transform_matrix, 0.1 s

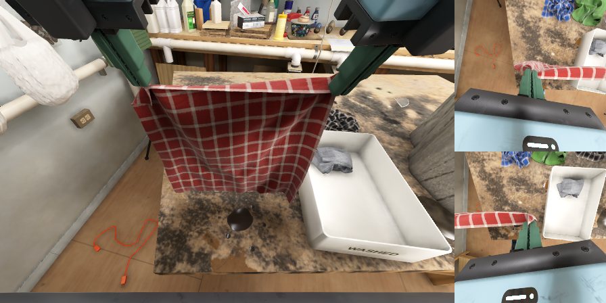R 408 -157 376, 35 6 -94, 18 -98 0, 2. L 413 118 387, 35 -5 -93, -14 -99 0, 2. Base. Head 0 47. Camera 184 0 484, 68 0 -73, 0 -100 0
right matrix: 0.921 0.181 0.345 0.408 0.169 -0.984 0.063 -0.157 0.351 0.000 -0.936 0.376; gripper: 0.002
left matrix: 0.925 -0.140 0.353 0.413 -0.131 -0.990 -0.048 0.118 0.356 -0.002 -0.934 0.387; gripper: 0.002
base: 0.000 0.000 0.000
head: 0.000 0.821

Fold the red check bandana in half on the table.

right matrix: 0.921 0.179 0.345 0.408 0.168 -0.984 0.061 -0.157 0.351 0.002 -0.937 0.376; gripper: 0.000
left matrix: 0.925 -0.139 0.353 0.413 -0.131 -0.990 -0.047 0.118 0.356 -0.003 -0.934 0.387; gripper: 0.000
head: 0.000 0.823
